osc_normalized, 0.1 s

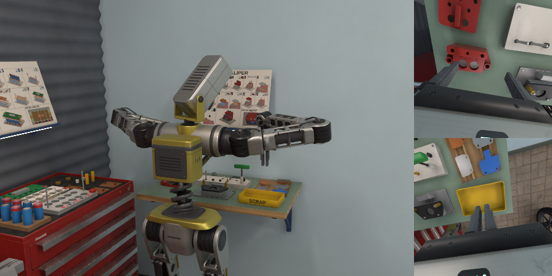R 322 -237 182, 14 1 -99, 4 -100 0, 9. L 377 235 91, 3 -1 -100, -5 -100 1, 104. Base. Camera -1371 -723 651, 89 41 -20, 41 -91 -1

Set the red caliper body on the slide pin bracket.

[0.000, 0.000, 0.000, 0.000, 0.000, 0.000, 0.83, 0.015, 0.060, -0.018, -0.003, 0.015, 0.020, -0.89, 0.000, 0.000, 0.000]
